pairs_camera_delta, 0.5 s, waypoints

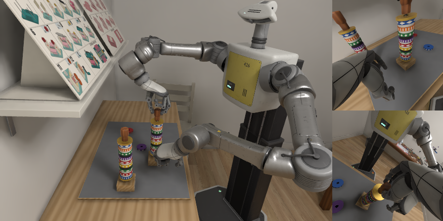R -38 0 976, -5 90 44, 100 2 6, 22, tips 15 31 134, 26 70 135, 6 70 135, -11 44 70. L 9 218 940, 7 71 70, 97 11 -21, 38, tips 13 -13 128, 16 -89 130, 7 -47 80, -11 -44 71. Base. Camera 1569, 5 -90 -44

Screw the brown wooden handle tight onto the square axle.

R: position x=+0 y=+1 z=+1 rotation rx=-1.7 ry=+36.6 rz=+18.3 grip=-15 thumb thumb_x=+1 thumb_y=+14 thumb_z=-4 index index_x=-1 index_y=-6 index_z=-2 middle middle_x=+0 middle_y=-7 middle_z=-2 ring ring_x=+0 ring_y=+0 ring_z=-6 | L: position x=+0 y=+0 z=+0 rotation rx=+0.1 ry=-0.1 rz=+0.0 grip=+1 thumb thumb_x=+0 thumb_y=+1 thumb_z=+1 middle middle_x=+0 middle_y=+0 middle_z=+0 ring ring_x=+0 ring_y=+0 ring_z=+0 | base forward=+0 left=+0 turn_left=+0.0
